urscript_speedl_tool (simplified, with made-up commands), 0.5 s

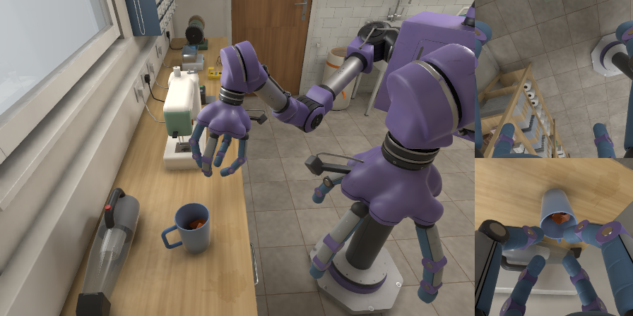R -68 483 554, -27 94 -22, -29 -30 -91, 44, tips 0 -32 179, 32 0 179, 0 31 179, -32 0 179. L 216 408 279, 0 100 1, -52 0 85, 195, tips 0 110 179, 110 0 179, 0 -110 179, -110 0 179. Camera 748, -1 64 77, 100 1 0

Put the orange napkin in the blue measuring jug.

right: speedl(in_tool([0.002, -0.003, -0.004, 0.00, 0.00, 0.00]), a=5)
right: rq_move(198)
right: set_thumb([0.000, 0.000, 0.000])
right: set_index([0.000, 0.000, 0.000])
right: set_middle([0.000, 0.000, 0.000])
right: set_ring([0.000, 0.000, 0.000])
left: speedl(in_tool([0.000, 0.000, 0.000, 0.00, 0.00, 0.00]), a=5)
left: rq_move(0)
left: set_thumb([0.000, 0.000, 0.000])
left: set_index([0.000, 0.000, 0.000])
left: set_middle([0.000, 0.000, 0.000])
left: set_ring([0.000, 0.000, 0.000])
